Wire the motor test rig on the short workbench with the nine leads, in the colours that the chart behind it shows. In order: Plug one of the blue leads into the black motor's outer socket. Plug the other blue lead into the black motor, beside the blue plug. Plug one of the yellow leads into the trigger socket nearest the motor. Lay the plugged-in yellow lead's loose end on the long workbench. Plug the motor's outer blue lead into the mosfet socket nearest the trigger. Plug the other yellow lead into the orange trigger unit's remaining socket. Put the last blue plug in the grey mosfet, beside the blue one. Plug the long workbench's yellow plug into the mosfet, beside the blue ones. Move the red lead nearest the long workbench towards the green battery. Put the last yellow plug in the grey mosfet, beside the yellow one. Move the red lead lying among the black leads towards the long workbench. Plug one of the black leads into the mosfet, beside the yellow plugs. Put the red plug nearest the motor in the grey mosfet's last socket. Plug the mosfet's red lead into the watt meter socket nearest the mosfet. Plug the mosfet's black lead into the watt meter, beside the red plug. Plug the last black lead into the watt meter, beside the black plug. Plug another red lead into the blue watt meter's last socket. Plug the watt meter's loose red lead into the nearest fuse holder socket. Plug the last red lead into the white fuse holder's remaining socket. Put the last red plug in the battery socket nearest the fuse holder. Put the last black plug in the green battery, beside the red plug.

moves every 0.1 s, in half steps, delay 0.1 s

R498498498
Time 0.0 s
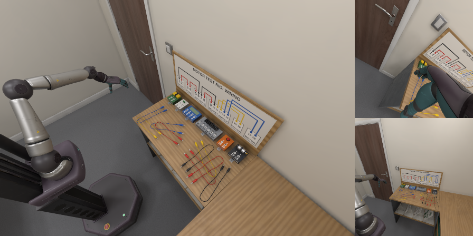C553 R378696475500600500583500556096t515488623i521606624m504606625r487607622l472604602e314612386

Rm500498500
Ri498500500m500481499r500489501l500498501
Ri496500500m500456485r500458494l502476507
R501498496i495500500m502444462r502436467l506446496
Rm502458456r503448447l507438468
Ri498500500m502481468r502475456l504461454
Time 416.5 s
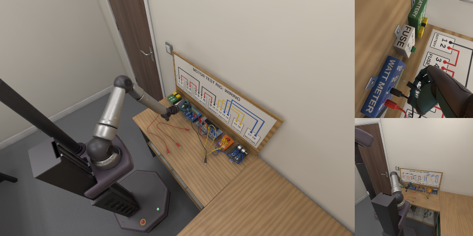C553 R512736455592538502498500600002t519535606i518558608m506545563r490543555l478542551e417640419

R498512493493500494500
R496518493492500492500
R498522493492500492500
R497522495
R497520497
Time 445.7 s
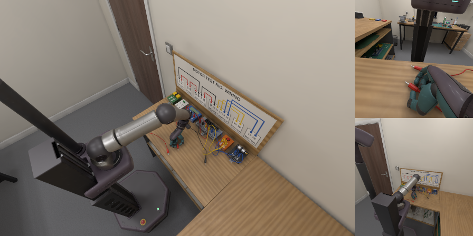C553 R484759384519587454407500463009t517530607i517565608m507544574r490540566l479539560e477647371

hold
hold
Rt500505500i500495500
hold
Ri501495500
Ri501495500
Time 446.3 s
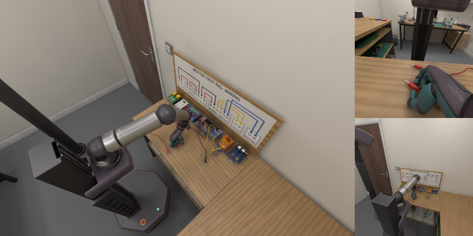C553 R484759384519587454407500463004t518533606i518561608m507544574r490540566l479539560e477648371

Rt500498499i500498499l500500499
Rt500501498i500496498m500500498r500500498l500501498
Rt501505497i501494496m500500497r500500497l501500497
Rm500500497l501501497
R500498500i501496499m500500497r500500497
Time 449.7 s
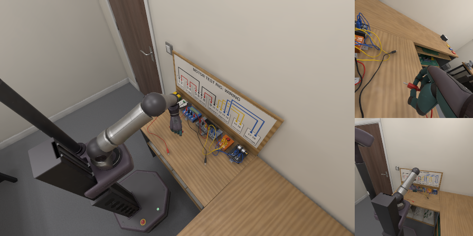C553 R490730400503600500519499402002t518535606i518558608m507545563r490543556l478542551e468620363

R506472555488414528500
R504474559485414525500
R503478563483414524500
R503480565479412523500
R502484567478412521500i501493496
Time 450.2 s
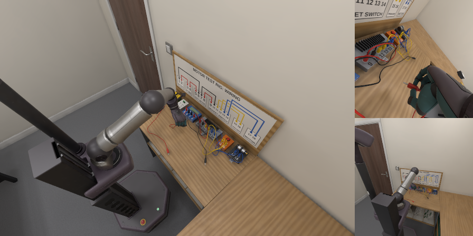C553 R491725412488598486572499430002t518535606i519558608m507545563r490543556l478542551e467620367

R501488571475412516500t501507498i501492496
R501490573473414513500t502508497i502491495
R501494573471414509500t502509496i502490494
R500498575471414507500t501510495i502489493
R498502574470412502500t501512495i502488493
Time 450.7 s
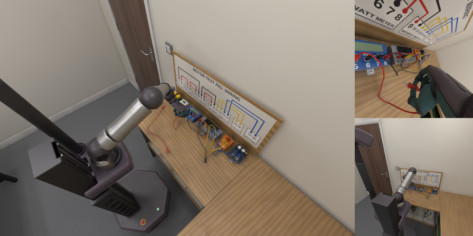C553 R491724425494592461599499483001t518535606i518558608m507545563r490543556l478542551e464622376

R498504576471412500500
R498506576470412496500t502511495
R498510576471414492500
R498514576472414488500
R496518576475414485500
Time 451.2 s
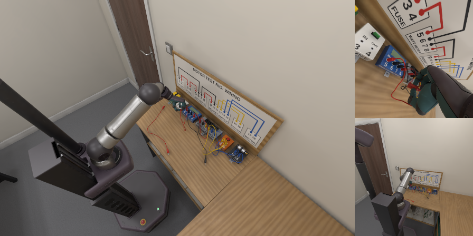C553 R492725441524582448591500543001t518535606i518558608m507545563r490543556l478542551e460625385

R496520574478414482500
R497522572481416480500
R498524568483420479500e492514521
R497526563485422477500e498518516
R499528558489428478500
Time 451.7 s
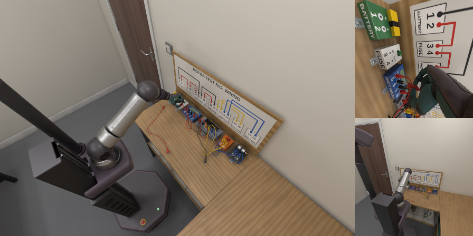C553 R493729456562569461553500585001t518535606i518558608m507545563r490543556l478542551e457627390

R498528553491430479500
R497528549493436479500
R499528543495438480500
R500528539499442481500
R501526535500448484500
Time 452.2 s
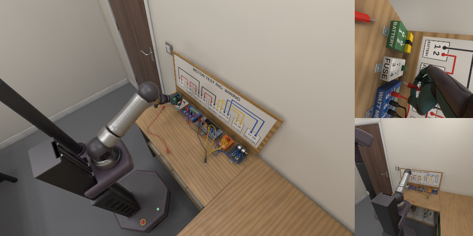C553 R494734468582556491511501599001t518535605i518558608m507545563r490543556l478542551e458631392

R501522527501460488500e523530492
R499516518501470490500
R502508509t501507498i502491495r500500499
R501502502501490496500t500503499i501494496
hold
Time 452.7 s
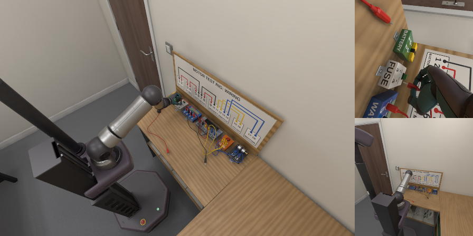C553 R494737473586550508491501600001t518535606i519558608m507545563r490543556l478542551e461636391

R501498498
Ri501494497
hold
hold
hold
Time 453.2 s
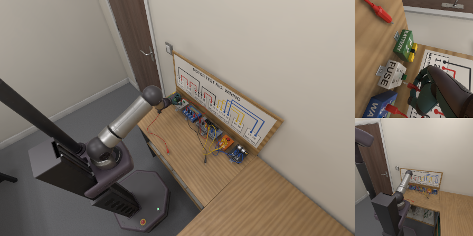C553 R494737473586550509490500599002t518534606i518557608m507545563r490543556l478542551e461636391

hold
hold
R501496496
hold
hold
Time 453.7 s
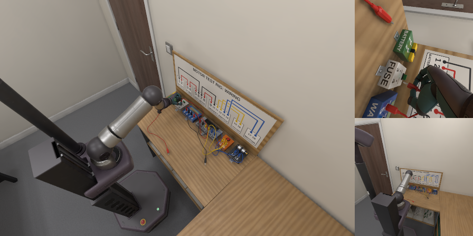C553 R495737473586550509490500599002t518534606i518557608m507545563r490543556l478542551e461636391

R499502498497500497500
R497508497492500492500
R494512498489500489500
R494512498489500489500
R497508497492500492500
hold
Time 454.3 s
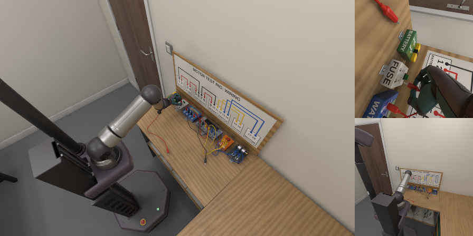C553 R494739473589546506490506599002t518534606i518557608m507545563r490543556l478542551e458637394

hold
hold
hold
R499504498
R501510498
R501514498
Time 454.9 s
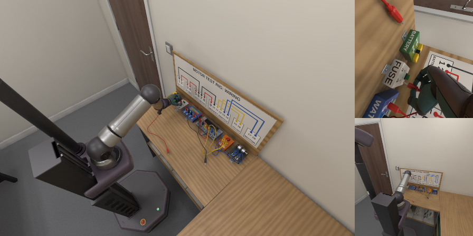C553 R494739473589545505490508599002t518534606i518557608m507545563r490543556l478542551e458637395

R501518498
R499518498
R498518499
R498514499
R499512498
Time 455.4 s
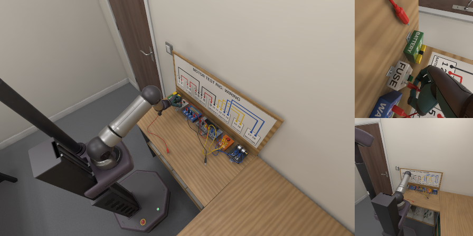C553 R494743473589544505490508599002t518534606i518557608m507545563r490543556l478542551e458640396

Rt501507497i501493496
R499508498t502508497i502492496
Rt502509496i502491495
R501504498t502510496i502490495
Rt502511495i502489493
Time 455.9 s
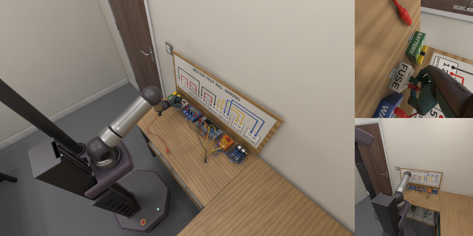C553 R494744473589545505490508599001t518534606i519557607m507545563r490543556l478542551e458641396

Rt502512495
hold
Ri499488492
hold
Rt502518491i499481486
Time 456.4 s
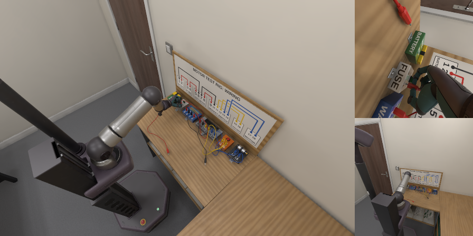C553 R495744474590544506490507599001t519535606i526558609m507545563r490543556l478542551e458641396

R494508492t502521488i495479483
R495508495t503522488i497478482
R499510496
R499514496t505516492i504482487m500501499
R498518493
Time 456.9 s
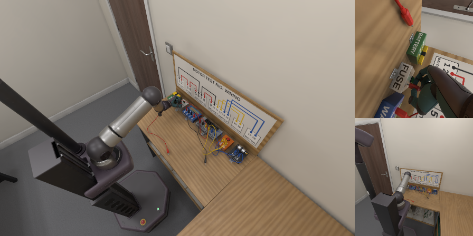C553 R494745473589544506490508599000t516536605i519557608m507545563r490543556l478542551e458642397

R498522491t506519491i505481486
R496524491t504521488i505480485
R495526488m500500501e508524500
R493526488
R493520488
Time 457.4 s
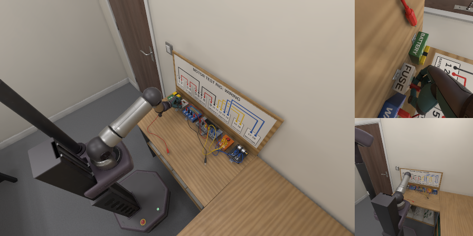C553 R494748473589544506490507599000t518536605i519557607m507546562r490543556l478542551e459645397

R493518488
Rt503521487i505479487
hold
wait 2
R498506493
R499498498
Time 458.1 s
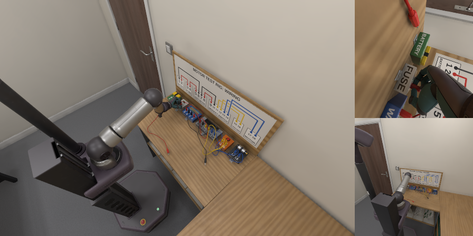C553 R494748473589544506490507599000t517536605i518558608m507546563r490543556l478542551e460645397

R501494498
R501494498
R501494498
hold
hold
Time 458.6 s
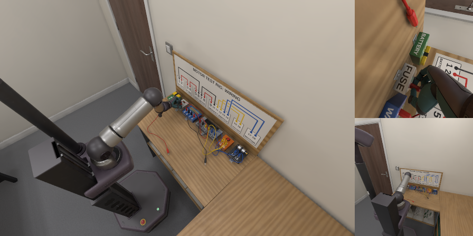C553 R494747473589545505490508599000t518536606i518557608m507546563r490543556l478542551e459644397

hold
Rt502516490i504483489
Rt500506497i501494497
Rt500499500i500501500
Rt500497500i500503500
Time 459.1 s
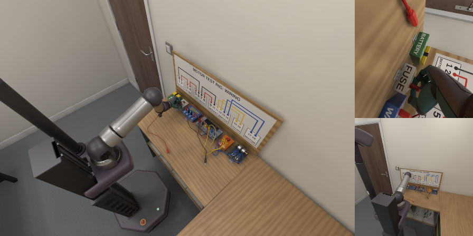C553 R494747473589545505490508599002t518535606i518558608m507546563r490543556l478542551e459644397

Rt500495500i500504499
Rt499493501i499506499m500499505r500500503l500498504
Rt499495500m500498507r500499503l500499503
Rt499499500m500498507r500498507l501498506
Rm500500506r500499503
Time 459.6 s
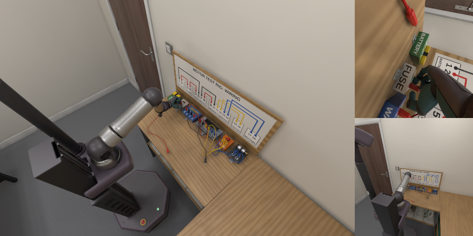C553 R494747473589545505490508599011t517528606i517565608m507544569r490542559l478540554e459644397

R492496498i500499500m500500505l500500503
R485492496i500499500m500500502r500500502l500500502
R469484492499506504500m499500502r500500503l500500502
R455476483501514511500r500500502
R437466472502528523500m500500501r500500502
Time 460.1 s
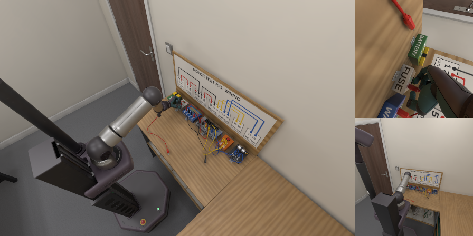C553 R490745472589546503492508599010t517529606i518564608m506544574r490541564l478539559e458641397

R428460461503540536500e487446488
R421458456506552545500
R418460453509558550500r500499501
R417466454512562553500
R418470457517562552500
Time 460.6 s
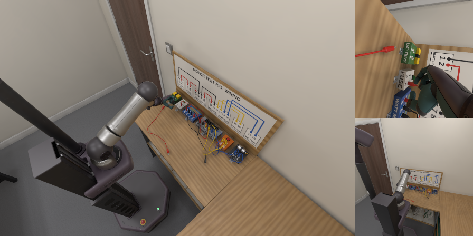C553 R475739464569570480523505597010t517529606i518564608m507543574r490540566l478539559e455630394

R423474462523564552500
R426478467526564549500e516486471
R433484473531564546500
R437490479533564544500
R444496485537564539500
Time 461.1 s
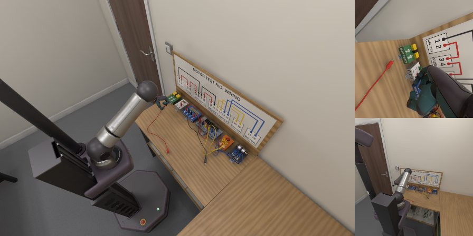C553 R459736457530592474561502579009t517529606i518564608m507543574r490540566l478539559e458627389

R449500488540564536500
R456506494543564533500
R463510500548564530500
R471516507549564526500e521534498
R480522511552564521500e522542502
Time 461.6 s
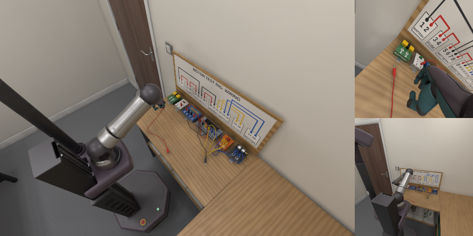C553 R449738458501600497589500546009t517529606i518564608m507543574r490540566l478539559e461630386

R491528516552564516500e518552511
R498532522553562512500e514558518
R505532526550558507500
R513534528546554504500
R519532528541548501500
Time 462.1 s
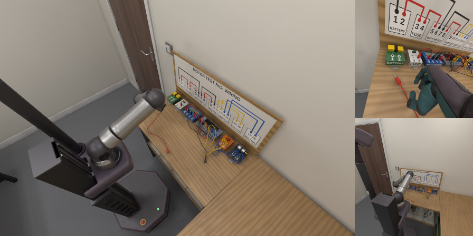C553 R448744464499595532600500505009t517529606i518564608m507543574r490540566l478539559e464641390

R522530527535542499500
R517524521528530497500
R513516512519522497500
R509508507
R504504501506506500500
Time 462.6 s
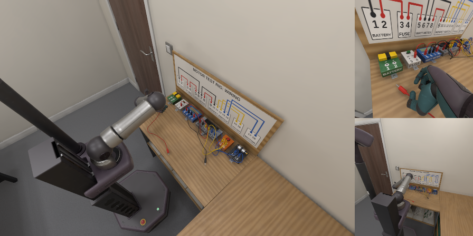C553 R452748469508587548599500484009t517529606i518564608m507543574r490540566l478539559e463649394

R502500501
hold
hold
hold
R501502504500508500500
R501508511500516500500
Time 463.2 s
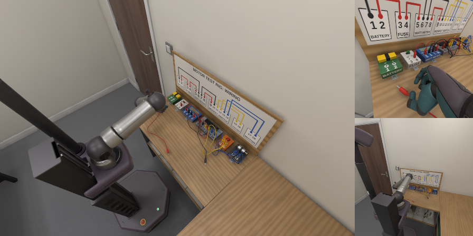C553 R452749470509587549598500482009t517529606i518564608m507543574r490540566l478539559e463650394

R501518525500530500500
R502528532500540500500
R502534532500538500500
R500538523500532500500
R501536513
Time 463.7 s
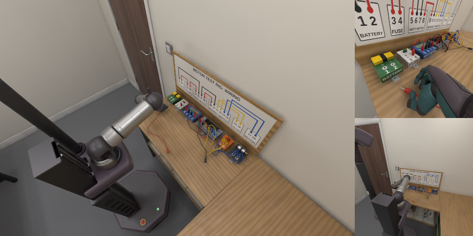C553 R453754475519587546592500461009t517529606i518564608m507543574r490540566l478539559e457658402

R500532506500510500500e485540517
R500524500
R501516498
R499508498
hold
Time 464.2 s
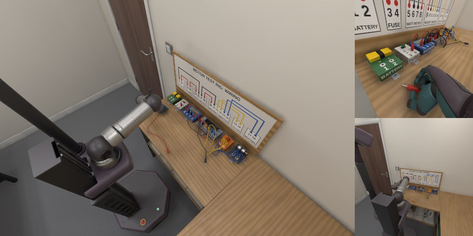C553 R453759476521587545590500457009t517529606i518564608m507543574r490540566l478539559e455663404

hold
hold
hold
hold
Rt500505500i500495500
hold
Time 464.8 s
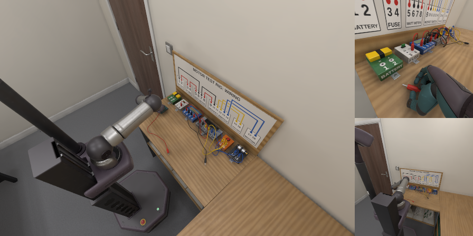C553 R453759476521587545590500457008t517530606i518564608m507543574r490540566l478539559e455664404

hold
Ri501495500
Ri501495500
Rt500498500i500499500
Rt500501498i500498498m500500499r500500499l500500499
